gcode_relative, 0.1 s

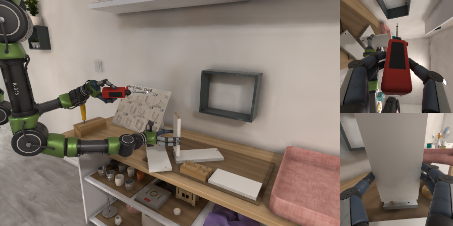R 573 -507 907, 68 -73 1, -73 -68 0, 93, tips 0 -54 145, 12 56 146, -12 56 147. L 476 -214 1094, 33 -94 -10, -20 -17 97, 35, tips 0 26 145, 12 -26 145, -12 -26 146. Base. Camera -201 -1008 1314, 79 54 -30, 57 -82 1

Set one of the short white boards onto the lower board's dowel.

T1 G91 G1 X-0.1 Y0.2 Z-2.4 A0.0 B0.0 C0.0 S78.2
T2 G91 G1 X0.0 Y0.0 Z0.0 A0.0 B0.0 C0.0 S20.4
